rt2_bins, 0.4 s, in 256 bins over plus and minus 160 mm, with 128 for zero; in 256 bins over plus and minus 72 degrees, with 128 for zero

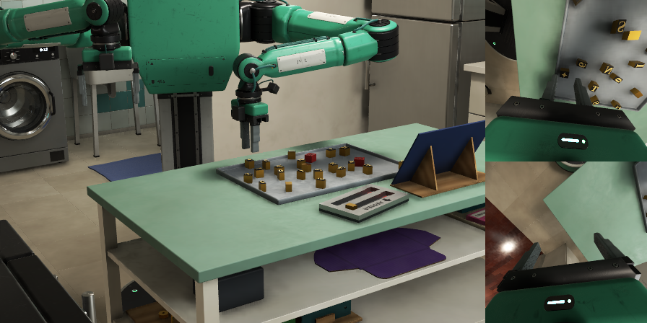R 574 -199 1100, 0 0 -100, 0 100 0, 110. L 431 148 927, 1 0 -100, 90 43 1, 34. Base. Camera 2295 -88 1450, -95 11 -29, 12 99 -2

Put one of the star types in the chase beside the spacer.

0 128 128 128 128 128 128 0 126 127 113 129 129 129 176 128 128 128
